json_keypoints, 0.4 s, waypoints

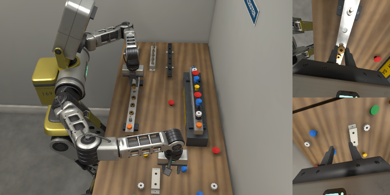R 469 -458 132, 0 0 -100, -99 11 0, 46. L 331 101 98, 0 0 -100, 99 -12 -1, 22. Base. Camera 354 -1013 1113, 3 70 -71, 100 -5 -2
{"right": {"points": [468.7, -458.5, 252.2, 501.5, -461.7, 132.1, 435.7, -454.2, 132.3]}, "left": {"points": [331.3, 100.5, 218.4, 351.7, 98.3, 98.3, 309.8, 103.4, 98.6]}, "base": [0.0, 0.0, 0.000]}

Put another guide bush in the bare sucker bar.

{"right": {"points": [468.7, -458.5, 252.2, 501.4, -461.7, 132.2, 435.6, -454.1, 132.3]}, "left": {"points": [331.1, 97.1, 205.1, 340.9, 96.1, 85.1, 320.6, 98.5, 85.2]}, "base": [0.1, 0.0, 0.000]}
